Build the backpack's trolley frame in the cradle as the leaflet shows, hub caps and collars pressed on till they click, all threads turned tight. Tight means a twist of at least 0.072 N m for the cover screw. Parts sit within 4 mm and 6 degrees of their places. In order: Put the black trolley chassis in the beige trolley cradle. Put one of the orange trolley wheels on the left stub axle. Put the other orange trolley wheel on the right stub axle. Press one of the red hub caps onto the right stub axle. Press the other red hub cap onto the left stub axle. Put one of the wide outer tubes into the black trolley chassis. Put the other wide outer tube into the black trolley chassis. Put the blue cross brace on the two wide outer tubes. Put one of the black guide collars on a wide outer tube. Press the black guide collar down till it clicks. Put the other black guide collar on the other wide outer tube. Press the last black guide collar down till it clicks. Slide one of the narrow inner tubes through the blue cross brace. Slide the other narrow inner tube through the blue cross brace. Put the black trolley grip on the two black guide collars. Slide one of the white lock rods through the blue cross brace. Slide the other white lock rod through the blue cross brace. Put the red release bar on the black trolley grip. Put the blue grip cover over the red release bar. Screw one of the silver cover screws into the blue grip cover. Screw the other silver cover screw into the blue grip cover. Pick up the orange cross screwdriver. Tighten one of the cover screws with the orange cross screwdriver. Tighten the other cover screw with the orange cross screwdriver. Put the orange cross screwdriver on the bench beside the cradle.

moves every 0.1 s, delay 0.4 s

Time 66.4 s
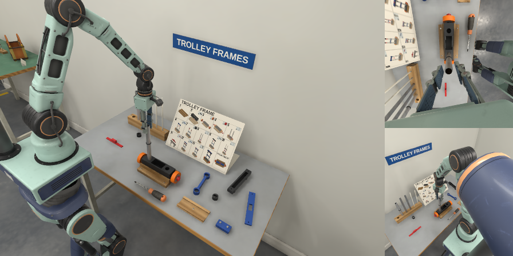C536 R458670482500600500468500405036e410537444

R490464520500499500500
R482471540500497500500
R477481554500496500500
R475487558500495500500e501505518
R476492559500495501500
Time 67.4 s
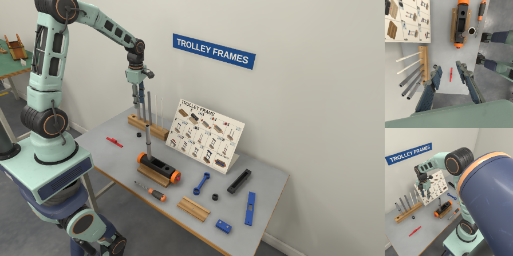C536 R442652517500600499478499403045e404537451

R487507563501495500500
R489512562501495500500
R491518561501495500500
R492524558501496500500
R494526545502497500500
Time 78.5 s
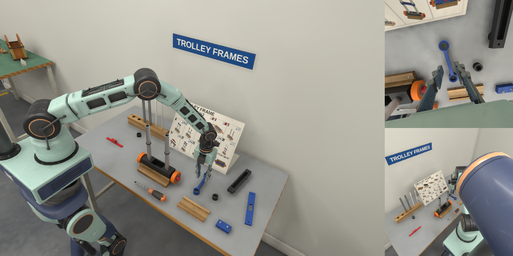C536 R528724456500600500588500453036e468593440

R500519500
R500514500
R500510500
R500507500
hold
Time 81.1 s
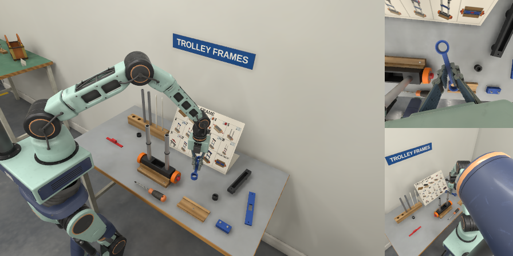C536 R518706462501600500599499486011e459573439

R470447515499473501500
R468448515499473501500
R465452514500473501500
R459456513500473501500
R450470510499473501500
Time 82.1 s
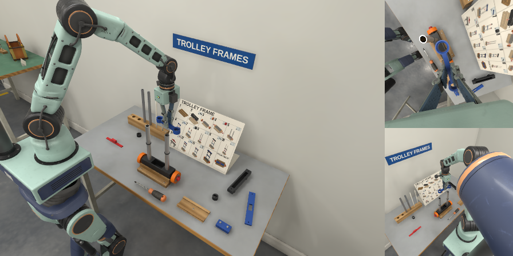C536 R477657475502600499563499577011e420536429

R500500500
hold
hold
R501502500
R501505500
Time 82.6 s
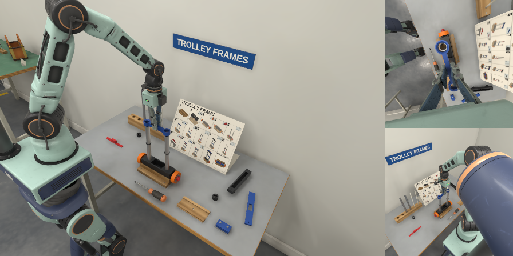C536 R470661474501600500555500583011e418536428

R500508500
R500509499
R500506500
R500502500501500500500
hold
hold
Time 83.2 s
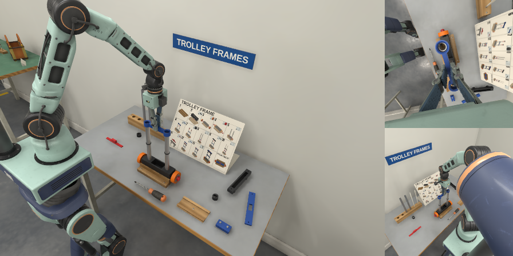C536 R470664474501600499555500583011e420536429

R500514500
R500528500
R501534501
R500535501
R500535500
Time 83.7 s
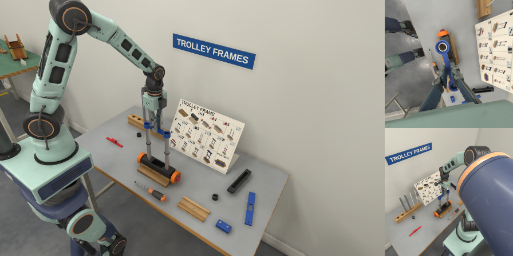C536 R470667474501600500555499583011e422537429

R500534500500500500500
R500525500
R500515500
R499507499
hold
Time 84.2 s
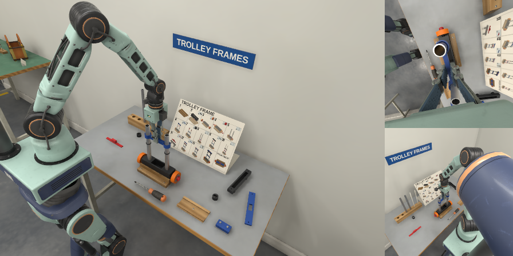C536 R470684474500600500555500583011e434545436

R500501500
hold
R500501500500500500515
hold
hold
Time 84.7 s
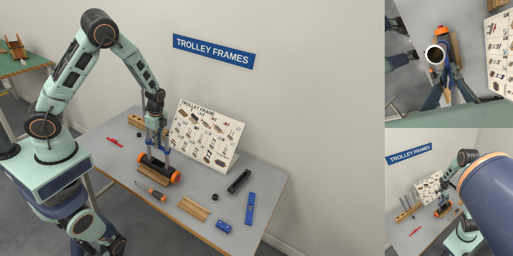C536 R470690474500600500555500583011e436547437

hold
hold
hold
R500484500
R503470502500501500526
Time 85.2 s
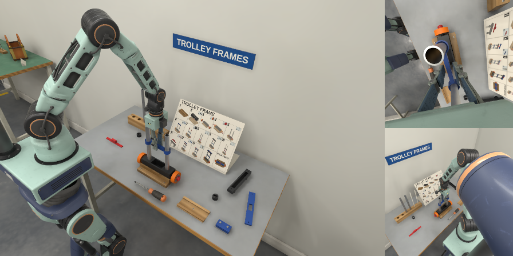C536 R470690474500600500555500583026e436547437

R516473513500502500500
R532487524500504500500
R545504525499507501500
R551515519500508500500
R553523505501509500500
R552525489500509499500
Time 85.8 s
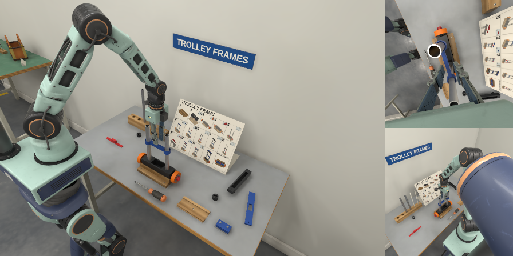C536 R475680478501600500557499582041e435546436

R549526476500508499500
R545527468501508499500
R540527463501509499500
R538527459500509499500
R535527457500509499500
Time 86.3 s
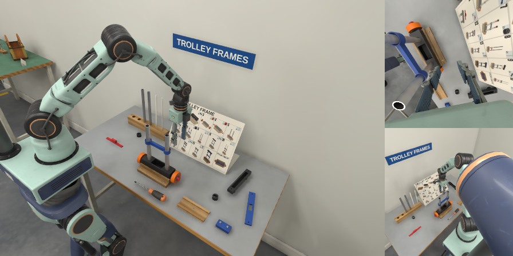C536 R502690482499600499569501572052e453564440

R534527455500509499500
R532526456500508499500
R532527455500508499500
R532527455500509499500
R529525458500508499500
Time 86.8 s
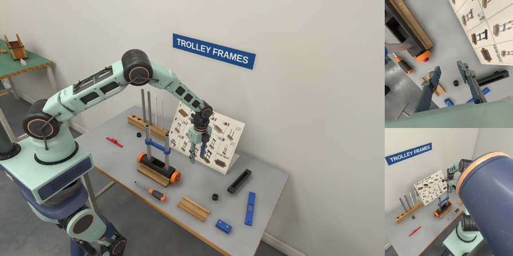C536 R526707460499600500581501558052e465580431

R522524468500506499500
R514522480500503499500
R507514491
hold
hold
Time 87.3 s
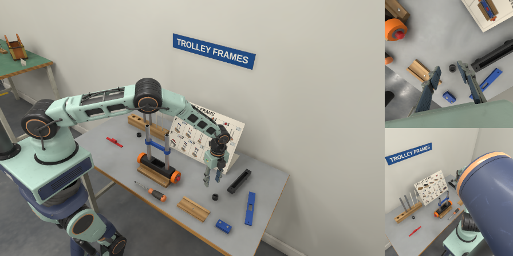C536 R542720439499600500588501547052e473601421

hold
R500508500500501499500
R500516500
R499520500
R500519500
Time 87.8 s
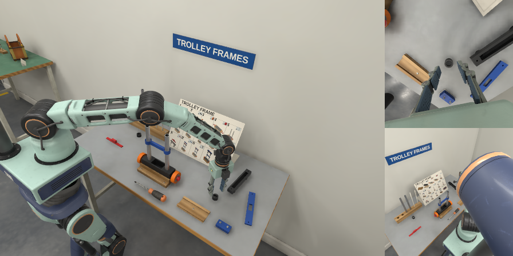C536 R544724436499600500589500545052e474605420

R501515500
R501511500
R500507500
hold
hold
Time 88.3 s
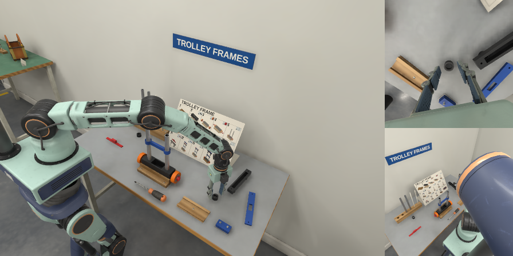C536 R544733435500600500590500544052e474612421

R500500500500500500465
hold
hold
hold
hold
hold
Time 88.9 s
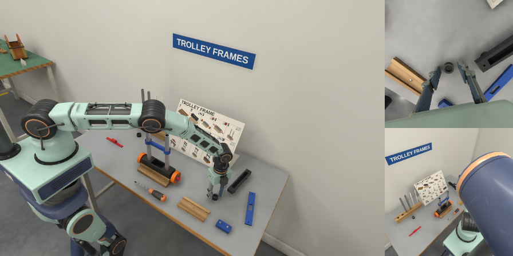C536 R545735435500600500590500544045e474614421

hold
hold
hold
hold
R498485501
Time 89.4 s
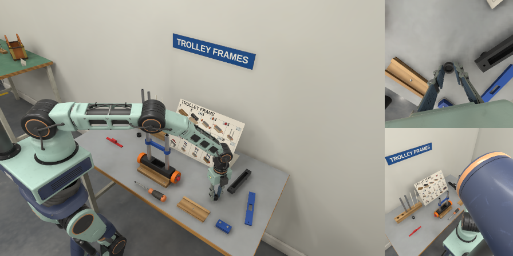C536 R545735435500600500590500544028e474613421

R495467502
R486454505
R474450508
R468447510
R467446512
R467447513
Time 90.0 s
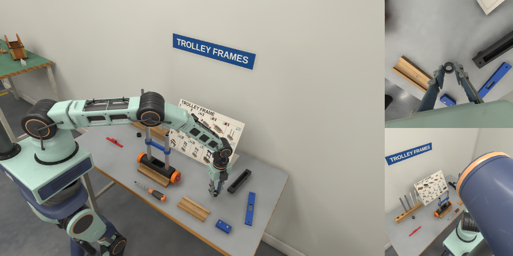C536 R542723437501600500590499544028e473600421

R466447514
R466448516
R467449519
R466451523
R464454525
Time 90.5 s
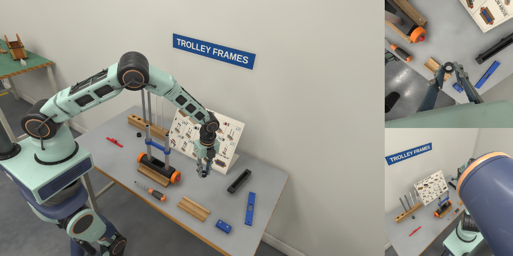C536 R522691443502600500590498544028e458567421

R461457528
R459460529
R458464529
R458467528
R466480522
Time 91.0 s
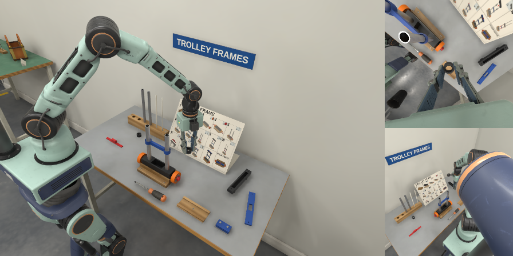C536 R501666455501600500590499544028e438546424

R477493515
R489500508
hold
hold
hold
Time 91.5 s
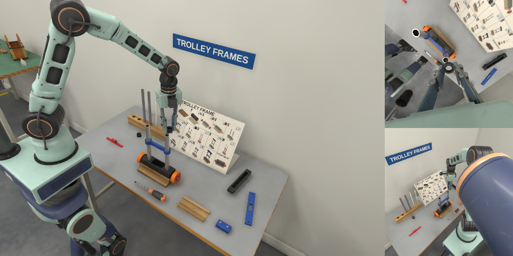C536 R484655465501600500590499544028e420536426

R501513501
R501524502
R501522501
R500513500
R499509499
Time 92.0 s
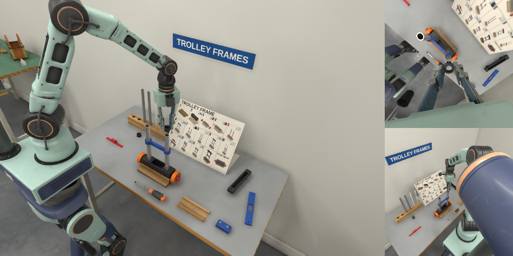C536 R483657465500600500590500544028e422537427

R499509500
hold
R500501500
hold
hold
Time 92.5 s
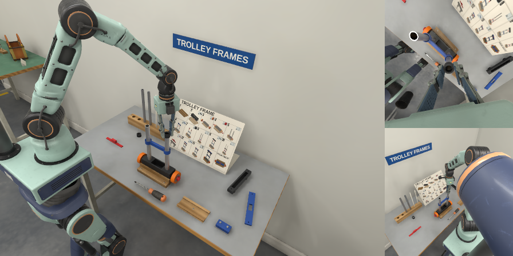C536 R483665466500600500590500544028e426539428

R500501500500500501510
hold
R500501500500500500500
R500500500
R500494500
R500485500
R500484500
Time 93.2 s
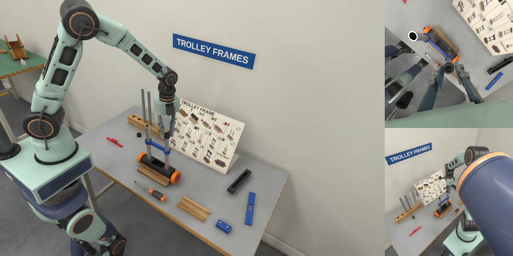C536 R483666466499600500590500544038e426539428

R500491500
hold
hold
R500501500500500500481
hold
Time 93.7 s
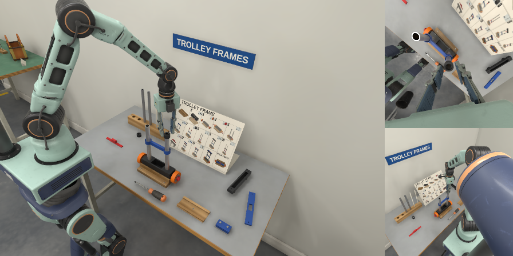C536 R483660466500600500590500544038e423538427

hold
hold
hold
hold
hold
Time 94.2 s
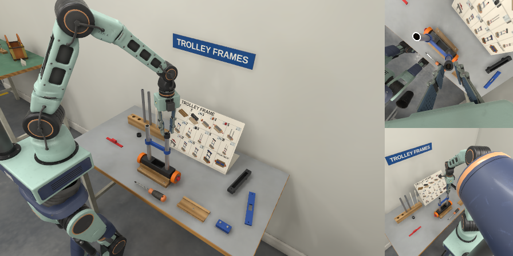C536 R483660466500600500590500544019e423538427

R500504500
R500510500
R500514500
R499516499
R499517499
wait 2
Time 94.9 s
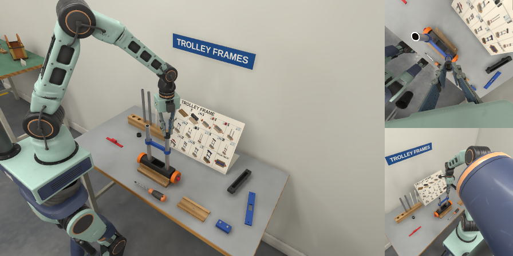C536 R483662466501600501590499544020e425538428

R498500500
R495486504499500501532
R486478522500501500500
R474480539500503500500
R468492549500504500500
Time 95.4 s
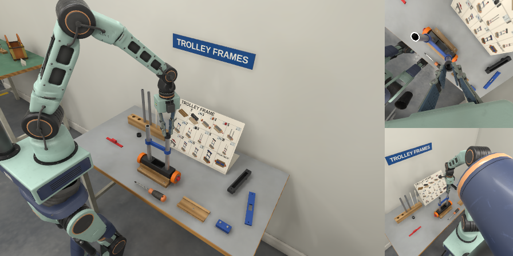C536 R483662466500600500590500544019e424538428

R468502551500504500500
R469512550500503500500
R471521550500503500500
R475530547501504500500
R477535544501504500500
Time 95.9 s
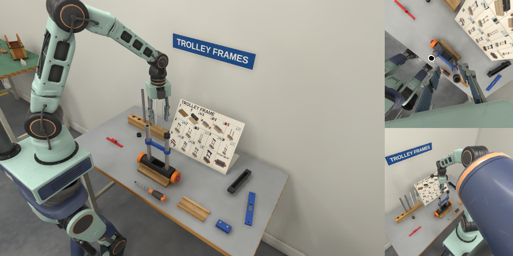C536 R467656488500600500592500539052e417536433

R479540541501504501500
R480543540501504500500
R481545539501503500500
R480544539501503500500
R480544539501504500500
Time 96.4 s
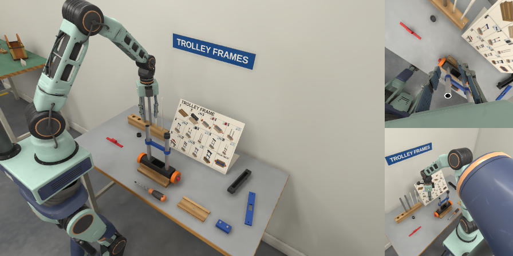C536 R454672510500600499594500533052e423544451

R481543538501504499500
R481544538501503499500
R481544538501503500500
R481544538501504500500
R482543536501504500500
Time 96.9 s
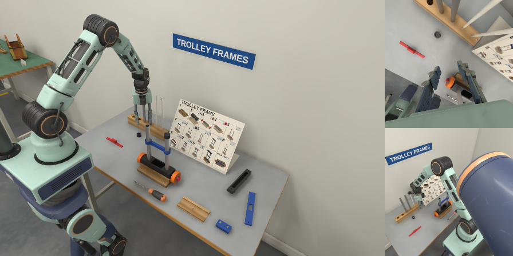C536 R442697531500600499596500526052e425562474

R486537527
R492529517501501499500
R497517508501501499500
R499505503
hold
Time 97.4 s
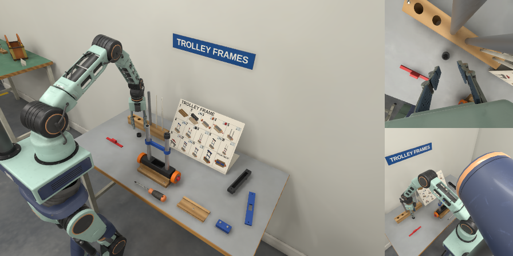C536 R431720549499600499598501521052e421584492

hold
R500508500
R500516500
R499520499
R499518500
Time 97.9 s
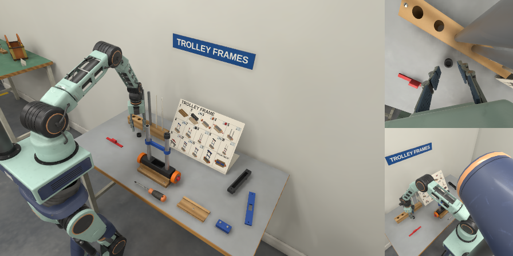C536 R430724551500600500598500520052e419588494

R500515500
R500511500501500500500
R500507500
R500503500
hold
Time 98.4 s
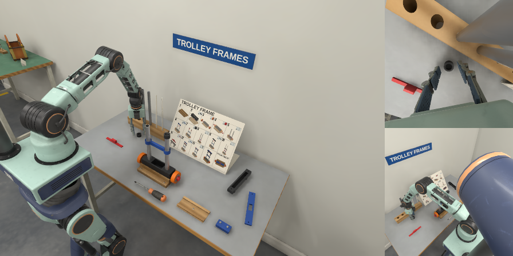C536 R430733551500600500598500520052e420595496

R500500500500500500465
hold
hold
hold
hold
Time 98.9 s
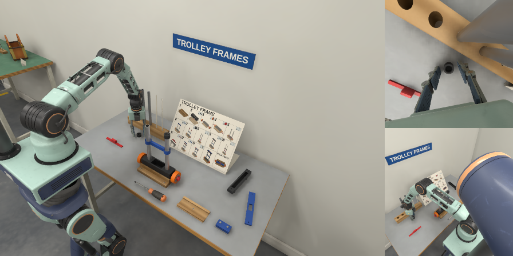C536 R430735551500600500598500520046e420596497

hold
hold
hold
R500484498
R501466493
